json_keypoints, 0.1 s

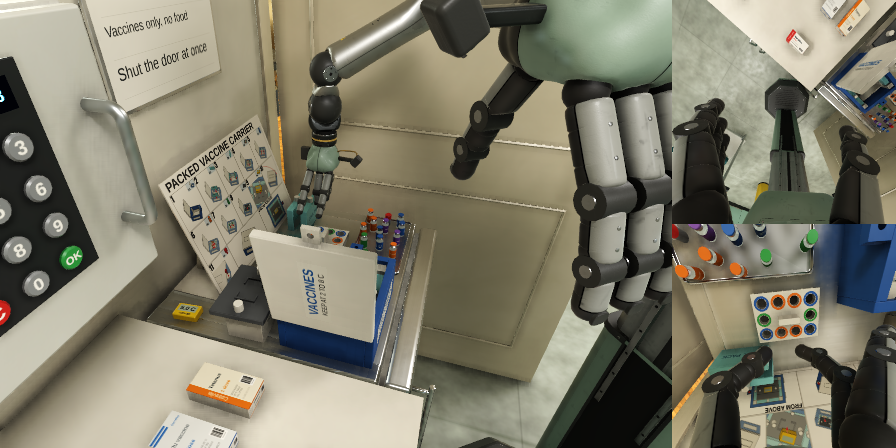R 354 -610 141, 6 8 -100, 58 81 10, 26, tips 0 -23 145, 23 98 133, 0 21 146, -23 102 129. L 406 60 526, 0 0 -100, 0 -100 0, 126, tips 0 76 145, 23 -74 147, 0 -74 147, -23 -74 147. Base. Camera 595 230 665, -26 -78 -57, -95 31 1
{"right": {"points": [347.1, -619.8, 260.1, 340.7, -628.9, 138.4, 367.1, -591.7, 142.9], "thumb": [0.0, -22.9, 145.0], "index": [23.0, 98.3, 132.9], "middle": [0.0, 20.7, 146.5], "ring": [-23.0, 102.2, 129.2]}, "left": {"points": [406.4, 60.0, 646.4, 406.2, -12.8, 526.3, 406.1, 133.3, 526.6], "thumb": [0.0, 75.7, 144.9], "index": [23.0, -74.1, 146.5], "middle": [0.0, -74.1, 146.5], "ring": [-23.0, -74.1, 146.5]}, "base": [0.0, 0.0, 0.000]}

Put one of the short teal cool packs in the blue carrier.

{"right": {"points": [352.7, -676.1, 260.8, 345.4, -687.4, 139.3, 371.9, -649.8, 143.1], "thumb": [0.0, -22.8, 145.1], "index": [23.0, 103.3, 128.2], "middle": [0.0, 20.8, 146.4], "ring": [-23.0, 102.3, 129.1]}, "left": {"points": [406.6, 60.5, 646.3, 406.4, -12.4, 526.3, 406.3, 133.7, 526.4]}, "base": [0.0, 0.1, 0.000]}
